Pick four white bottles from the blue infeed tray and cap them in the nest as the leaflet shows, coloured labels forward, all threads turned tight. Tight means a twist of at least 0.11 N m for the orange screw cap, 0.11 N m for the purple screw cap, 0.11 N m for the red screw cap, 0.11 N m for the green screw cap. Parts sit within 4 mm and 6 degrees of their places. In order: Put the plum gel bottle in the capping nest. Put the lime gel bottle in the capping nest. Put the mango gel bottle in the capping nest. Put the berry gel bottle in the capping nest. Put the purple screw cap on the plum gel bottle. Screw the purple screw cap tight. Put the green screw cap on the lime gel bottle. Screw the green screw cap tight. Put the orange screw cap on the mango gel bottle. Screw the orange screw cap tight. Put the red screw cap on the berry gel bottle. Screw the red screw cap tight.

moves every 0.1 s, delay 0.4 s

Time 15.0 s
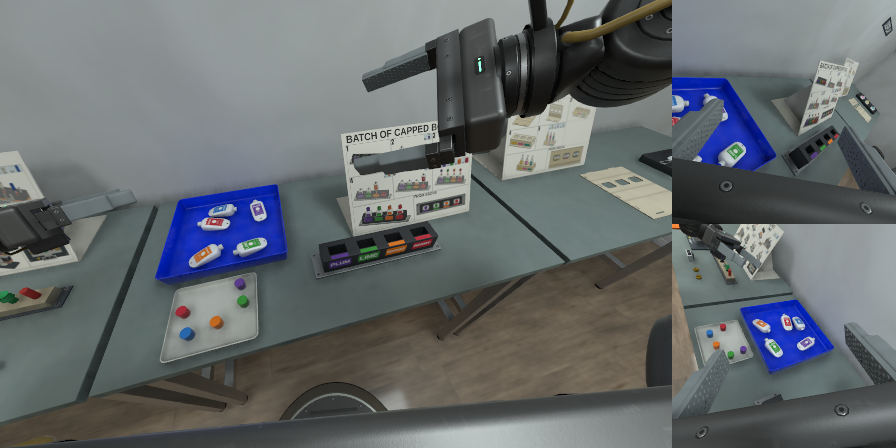C548 R509530316413540530511457590110e623527310 L412563323562522575576460449110e348589229

hold
hold
R498501502497502500485 L499503502499500500483
R497502507492503501478 L498507508497499500476
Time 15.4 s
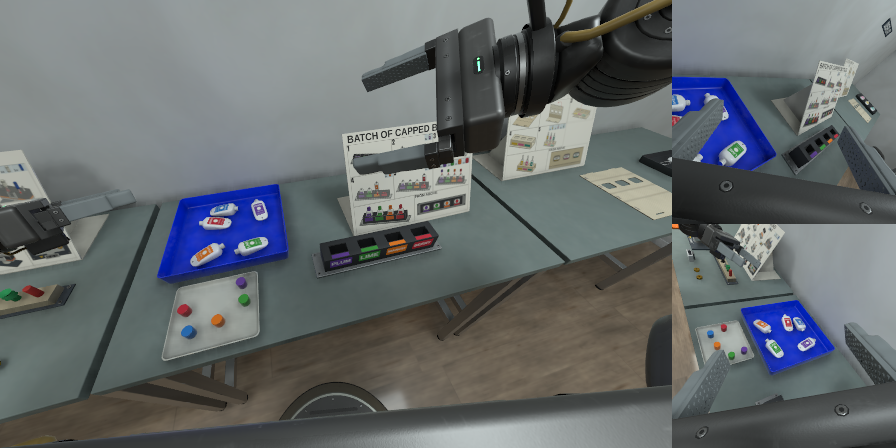C548 R508530317414540530511457590110e623527310 L412563323562522575576460449110e348589228

R494505513485506502500 L497513514495498499500
R490508516479509503487 L497518520493498498487
R485511518475513503500 L498524526491497497500
R483514520471515504495 L499529531490497496494
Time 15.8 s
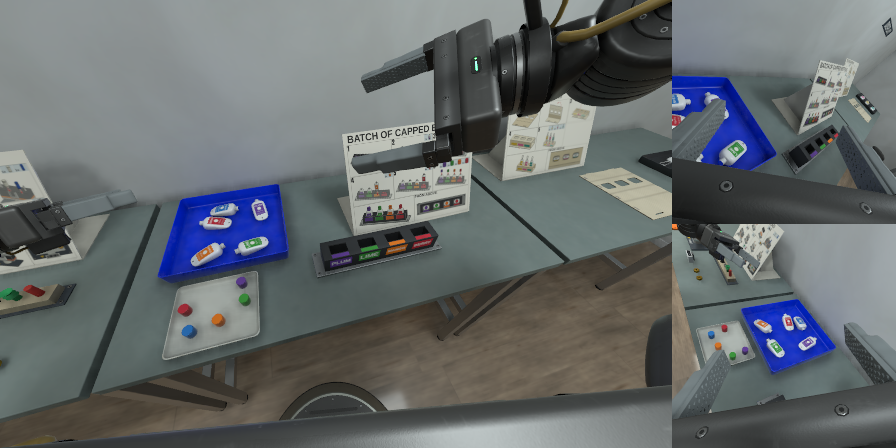C548 R508531318414541530513461591095e622527311 L412565324562523575576459450092e347588229

R482517521470516504500 L501532534489496496500
R483518520471517503495 L505532535489496496493e505504534
R484519519471518503500 L509531535488496497500
R484519517472518503495 L513531534487496499500
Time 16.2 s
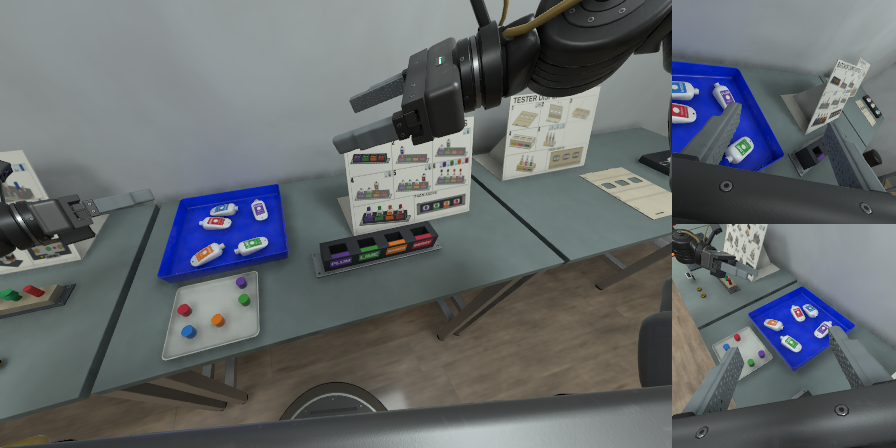C548 R502535325417548528530496595077e615527316 L411574334560530574576450458073e346584234

R484521516472518503500 L515531533485494502500
R484522516472519503497 L518531533484493505500
R485521517472520503500 L520530531483493508500
R485522517472521503500 L522530530481492510500e527485565
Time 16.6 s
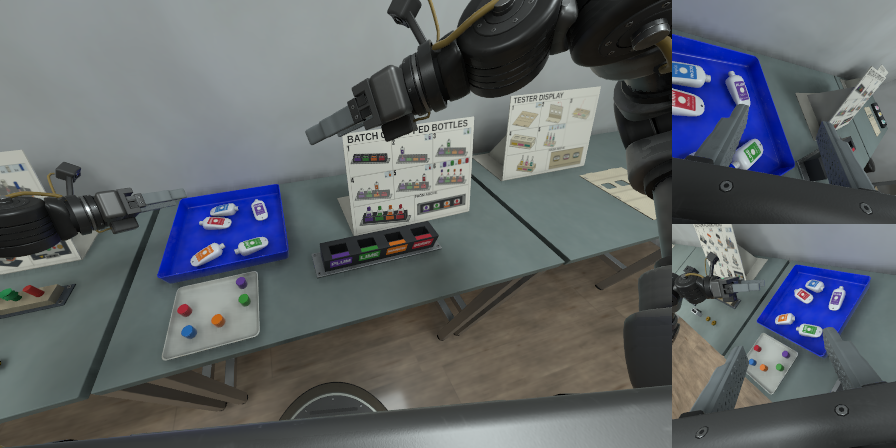C548 R495543333421556527552536577067e605529322 L414588349558540571576441472066e349587250

R484523516473521503500 L522528527480491513500e529471566
R485523515473520503500 L521526525480490516500e535464566
R486523514474520503500 L521524522481490517500e541458563
R486523514475521503500 L522523520481490517500e543446557
